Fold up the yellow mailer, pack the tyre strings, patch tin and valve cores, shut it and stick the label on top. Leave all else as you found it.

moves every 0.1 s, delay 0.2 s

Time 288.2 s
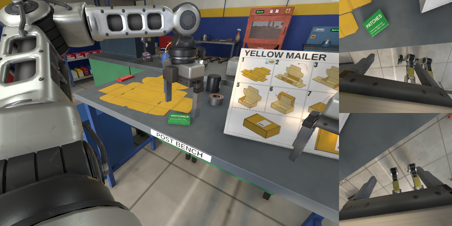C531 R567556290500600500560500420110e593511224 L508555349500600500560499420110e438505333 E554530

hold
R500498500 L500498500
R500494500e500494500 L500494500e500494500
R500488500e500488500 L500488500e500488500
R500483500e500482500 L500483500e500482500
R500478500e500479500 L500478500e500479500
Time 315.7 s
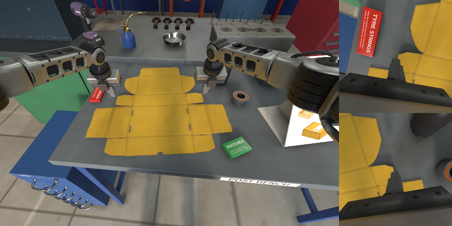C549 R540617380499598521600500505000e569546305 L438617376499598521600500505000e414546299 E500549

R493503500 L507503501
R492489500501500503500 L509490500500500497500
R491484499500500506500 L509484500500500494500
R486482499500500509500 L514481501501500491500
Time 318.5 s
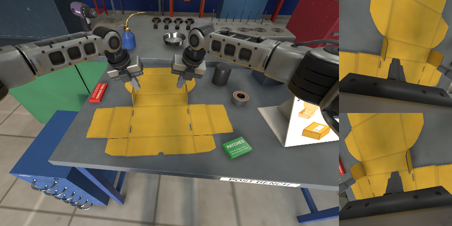C549 R511601370477596518597522504000e570541306 L468601368521596520597478505000e413541299 E500549

R534514455494499494500e536497486 L470513451494501506500
R534513455494499494500 L470513450494501506500
R534514455494500494500 L470513450494500505500
R534514455495500494500 L471513451494500505500e474498474
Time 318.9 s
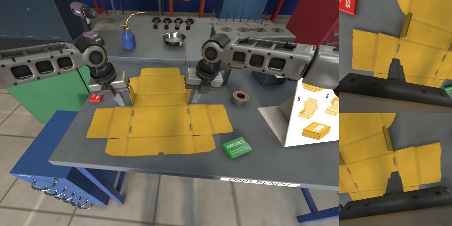C549 R525605352487599511599513504000e587540300 L456605348512599512599488505000e399540290 E500549

R533513456495499494500 L471513453494501506500e477496475
R529511462495499495500 L475510459495501505500
R523509471496500495500 L481508467496500504500
R512505484497500497500 L489505482497500502500
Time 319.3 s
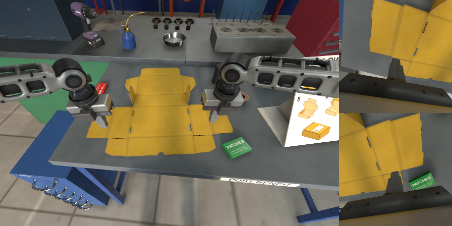C549 R539611333496600504600504504000e601540292 L443611327504600504600496505000e387539279 E500549

L496502494
R500500500
R500500500
R500502500 L501503500
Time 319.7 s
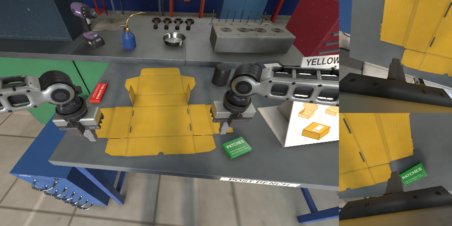C549 R546613325500600500600500505000e605541288 L438613318500600500600500505000e383539273 E500549

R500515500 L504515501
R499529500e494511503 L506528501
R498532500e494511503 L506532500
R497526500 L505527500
